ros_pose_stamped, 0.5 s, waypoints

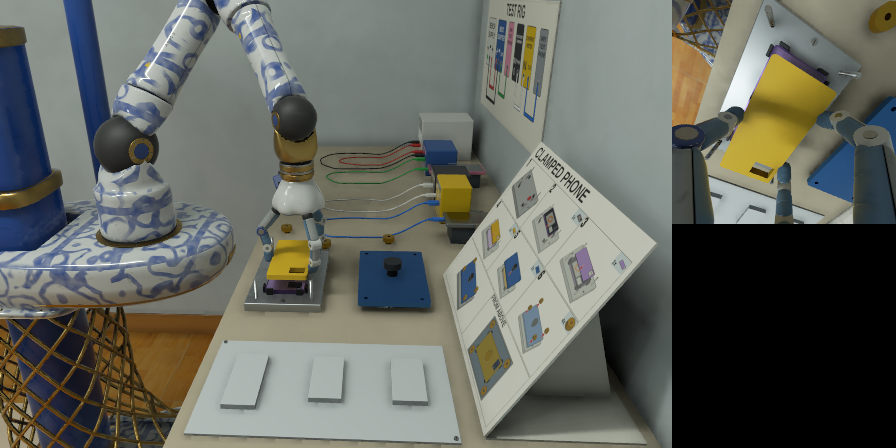R 382 -61 61, 1 0 -100, 100 0 1, 86, tips 0 -57 146, 41 24 147, -42 25 147. Base. Camera 500 -982 505, -5 92 -38, 100 5 -1
pose: {position: {x: 0.3816, y: -0.0607, z: 0.0606}, orientation: {x: 0.706, y: 0.708, z: 0.002, w: 0.004}}
gripper: {position: 0.0864}
thumb: {thumb_x: 0.0000, thumb_y: -0.0570, thumb_z: 0.1464}
index: {index_x: 0.0409, index_y: 0.0245, index_z: 0.1466}
middle: {middle_x: -0.0423, middle_y: 0.0247, middle_z: 0.1466}
base: {forward: 0.0000, left: 0.0000, turn_left: 0.000}

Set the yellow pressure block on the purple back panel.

pose: {position: {x: 0.3799, y: -0.0582, z: 0.0485}, orientation: {x: 0.707, y: 0.707, z: 0.002, w: 0.002}}
gripper: {position: 0.0711}
thumb: {thumb_x: 0.0000, thumb_y: -0.0487, thumb_z: 0.1463}
index: {index_x: 0.0387, index_y: 0.0187, index_z: 0.1463}
middle: {middle_x: -0.0408, middle_y: 0.0192, middle_z: 0.1465}
